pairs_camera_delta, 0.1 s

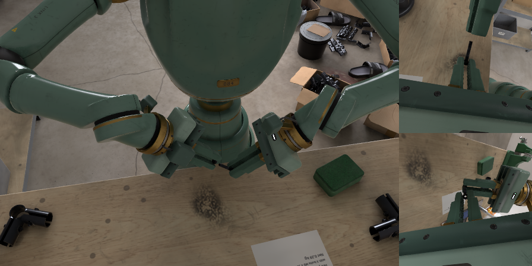R 22 50 699, 70 34 62, 57 -79 -21, 9. L 72 70 734, -74 52 44, -17 -77 61, 8. Camera 759, -1 -61 -79

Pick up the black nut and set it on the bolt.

R: position x=+2 y=+3 z=+1 rotation rx=+0.0 ry=+0.0 rz=+0.1 grip=-9 | L: position x=+0 y=+0 z=+0 grip=-8
